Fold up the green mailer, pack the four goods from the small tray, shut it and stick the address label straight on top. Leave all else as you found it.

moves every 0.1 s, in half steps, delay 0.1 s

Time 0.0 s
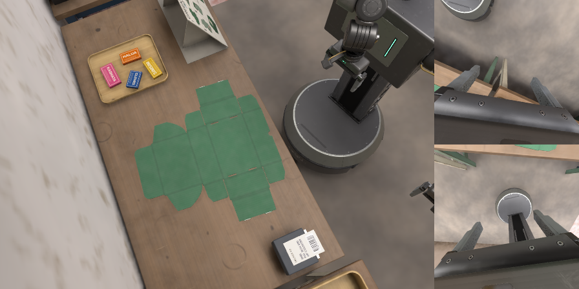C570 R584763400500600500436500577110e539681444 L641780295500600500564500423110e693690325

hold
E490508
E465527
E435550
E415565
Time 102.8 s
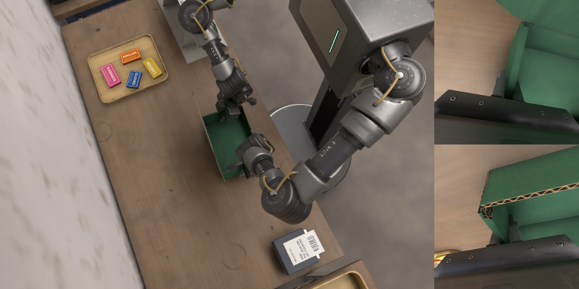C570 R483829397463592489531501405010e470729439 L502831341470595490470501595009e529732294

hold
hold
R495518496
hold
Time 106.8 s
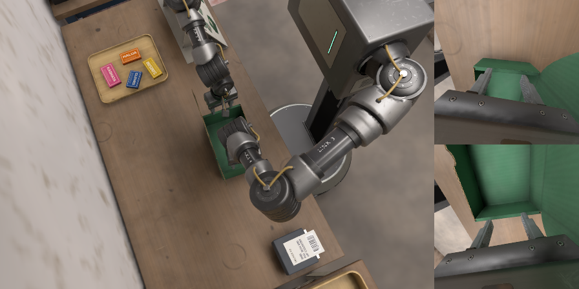C570 R486810398499600501406499465060e463713444 L504809343500600498403499475061e522714293

hold
R500502500500500500500
hold
hold
hold
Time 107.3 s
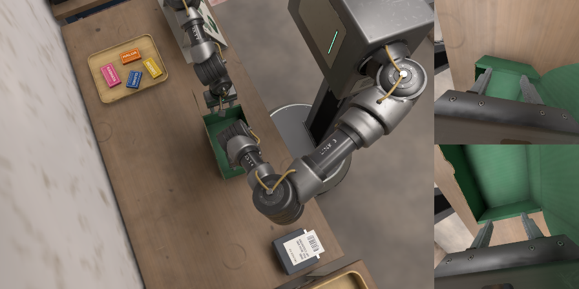C570 R486810398500600501405500470060e462714446 L505809343500600500405500470061e523715291

hold
R503500503 L502500501
L504500501
R503500503
hold
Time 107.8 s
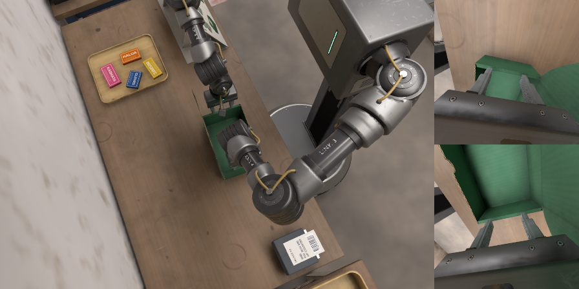C570 R487810398500600501405500470060e462714446 L505809343500600500405500470061e523715291

hold
R500502500 L500502500
R500514500 L500514500
R500524500499498502500 L500524500500498500500
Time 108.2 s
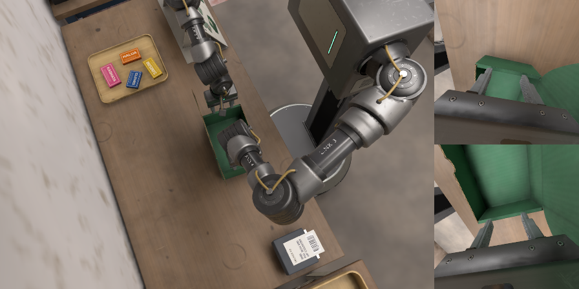C570 R487810398500600501405500470060e462714446 L505810343500600500405500470061e523715291

R502526501 L500526500
R502520501 L500520500
R500516500 L500516500
R500520500 L501520498
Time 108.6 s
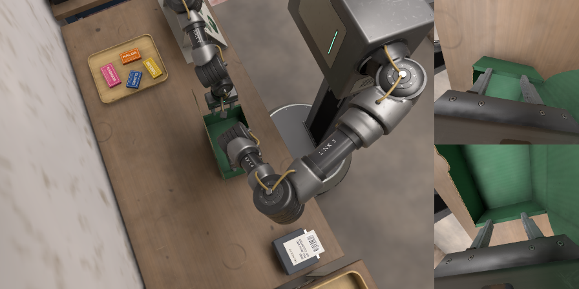C570 R487814398499600500405499469060e463717446 L505814343500600500405500469061e524718292

L501520498
hold
hold
L501520498
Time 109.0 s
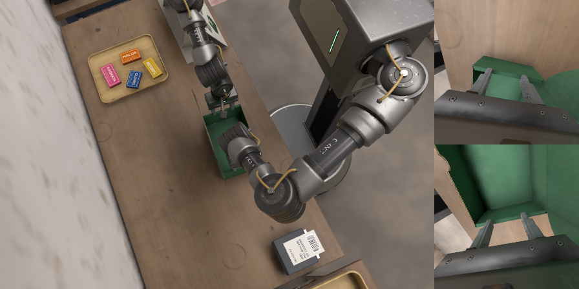C570 R487814398500600500405500469060e463717446 L505814343500600500405500469061e524718292

hold
R501502503 L503504499
R503462503 L504468501
R518426504499500502500e486434491 L514442515499500502500e483450500
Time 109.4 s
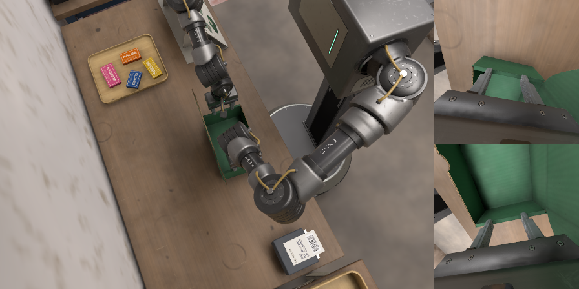C570 R487813399500600500405500469060e463717446 L505813343500600500405500469061e524718292

R538410511497500509500e490412475 L532436537497500509500e467444520
R562422522495500513500e503414456 L551456558495500513500e452454547
R573428528495500515500e516416436 L559472567495500515500e442470575
R573434528495500515500e533406412 L559482567495500515500e432476603
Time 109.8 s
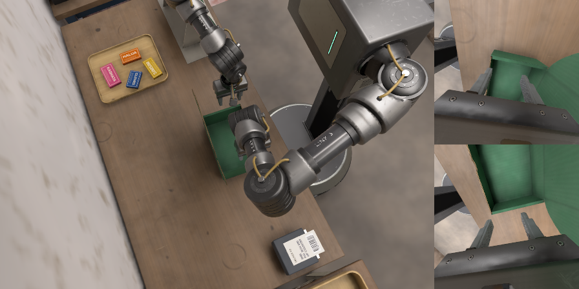C570 R496797401493600497405493469060e461703442 L512802351493600498405493469061e518709296

R574438526497500516500e549414397 L559488567495500515500e423476634
R560448521498500512500e551438410 L549490553496500511500e437476635
R536470513 L527492531
L509498510499500502500
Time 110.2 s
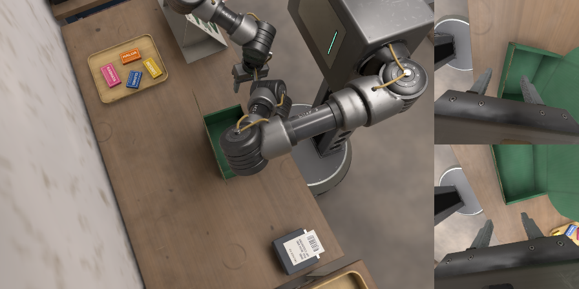C570 R509785406483598494406482469060e470686424 L523800363484599495406483470061e504704320

hold
hold
L498500499
hold
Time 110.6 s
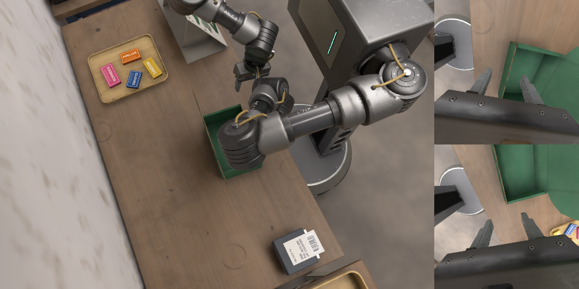C570 R509785406484599495406483469060e471685423 L523800363483598495406483470061e503704323

hold
R501500503
R500500500
hold
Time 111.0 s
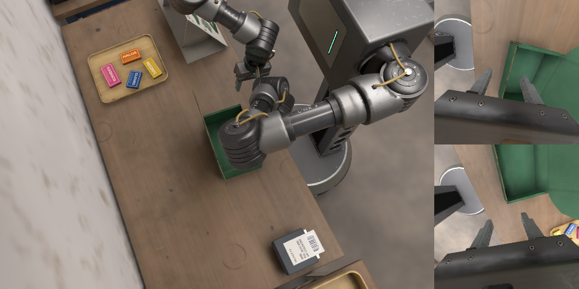C570 R509785407484599495406483469060e471685423 L523800364483598495406483470061e503703323

hold
R502500501
hold
B498500494
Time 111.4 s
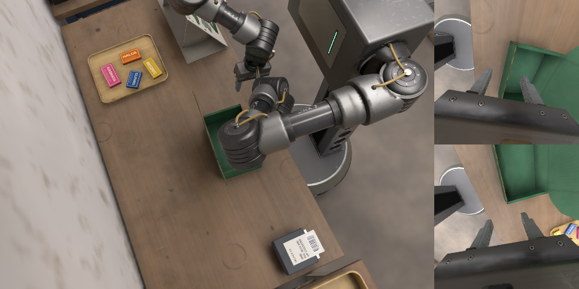C570 R509785406484599495406483469060e471685423 L523800364483598495406483470061e503703323

B494500484
B489500471
B484501459
L503498505 B480501449
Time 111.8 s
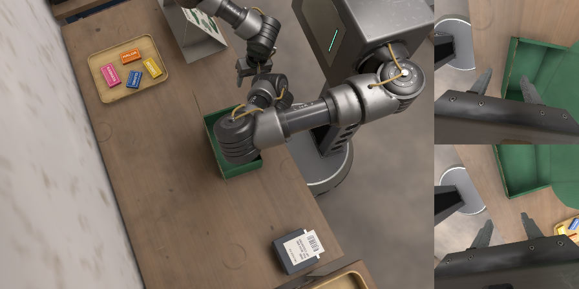C570 R512785412484599496405483475060e473685429 L522800368483599496404483476061e501703328

R503498505 B477501442
B474501434
L500500500 B472502427
R502500500 B471502423
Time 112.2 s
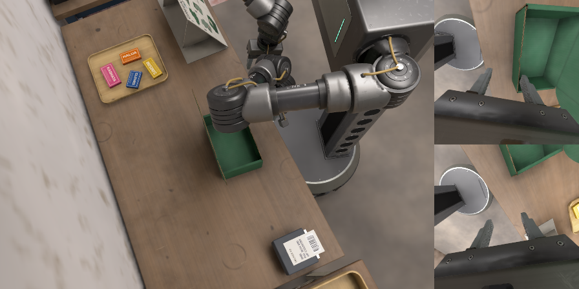C570 R522785429483599499402483493060e486685451 L524800384483599499402483494061e496703347

R502500502 B470502422
B471502424
B472502427
B475502434
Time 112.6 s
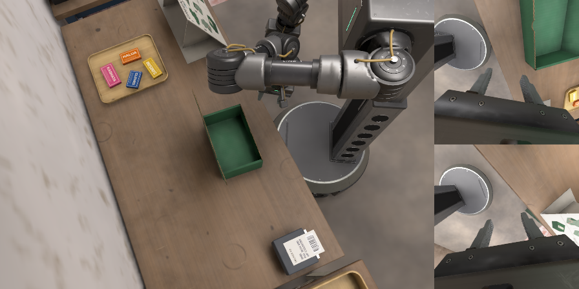C570 R538785447483599503403483516060e508685476 L531800403483598503403483517061e494703373

B477501440
B481501449
B485501459
B490501471
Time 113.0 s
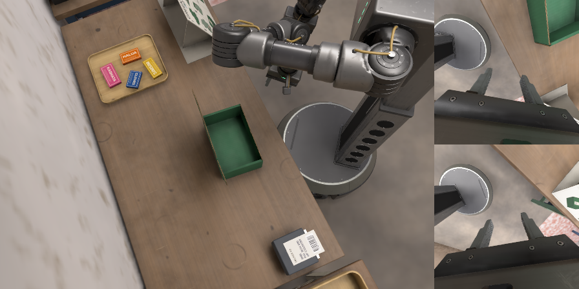C570 R553785457484599506407483532060e529686492 L538800415484598506407483532061e497703393

B495500484
R497500497 L497502497 B501500493
B512500495
B524500492
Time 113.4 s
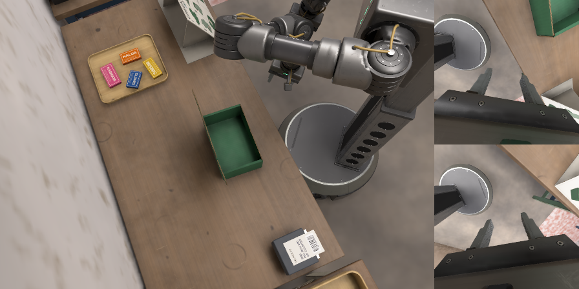C570 R556785459484598506408483535060e536685496 L539800417484598506408482536061e498703399

B537500487
R491504505 L493502505 B547499483
L495502504 B556499481
R497502503500500500500 B562499481
